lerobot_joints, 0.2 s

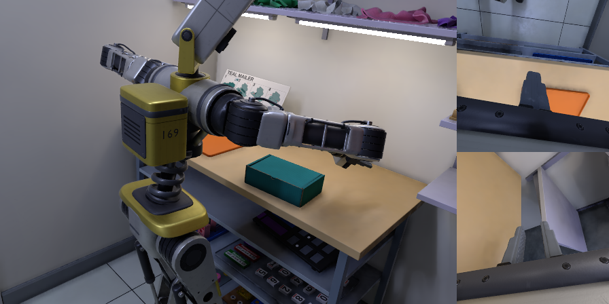R joints 82 35 -106 93 12 -81 -142, 623 -239 163, 82 -43 -38, 16 -48 87, 26. L joints 51 95 -63 136 -97 79 -137, 271 343 133, 0 0 -100, 0 100 0, 0. Torso joints 451. Base. Camera -498 -815 660, 59 70 -40, 78 -62 8
{"right_j1.pos": 81.7, "right_j2.pos": 34.6, "right_j3.pos": -105.6, "right_j4.pos": 92.8, "right_j5.pos": 12.5, "right_j6.pos": -81.0, "right_j7.pos": -141.8, "right_grip.pos": 24, "left_j1.pos": 50.6, "left_j2.pos": 95.1, "left_j3.pos": -62.9, "left_j4.pos": 136.2, "left_j5.pos": -96.5, "left_j6.pos": 79.2, "left_j7.pos": -137.4, "left_grip.pos": 0, "t1.pos": 451.2, "forward.pos": 0.0, "left.pos": 0.0, "turn_left.pos": 0.0}

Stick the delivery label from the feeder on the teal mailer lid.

{"right_j1.pos": 81.7, "right_j2.pos": 34.5, "right_j3.pos": -105.6, "right_j4.pos": 93.0, "right_j5.pos": 12.4, "right_j6.pos": -81.2, "right_j7.pos": -141.7, "right_grip.pos": 24, "left_j1.pos": 50.5, "left_j2.pos": 95.5, "left_j3.pos": -63.0, "left_j4.pos": 136.2, "left_j5.pos": -96.4, "left_j6.pos": 78.9, "left_j7.pos": -137.7, "left_grip.pos": 0, "t1.pos": 451.2, "forward.pos": -12.6, "left.pos": -0.9, "turn_left.pos": 4.9}
